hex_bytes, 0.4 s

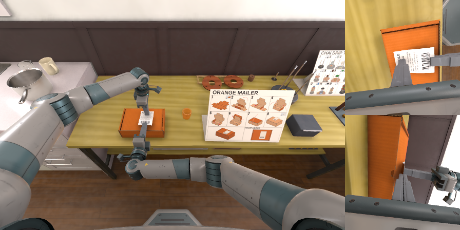R -151 690 467, 1 18 98, 0 -98 18, 0. L -149 696 557, 0 100 0, -1 0 -100, 0. Base. Head 0 52. Camera 1585, 0 79 61, 100 0 0

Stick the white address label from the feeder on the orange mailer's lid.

7ED8187398D094A7C8E7B800800800800800800FFF800800800800800
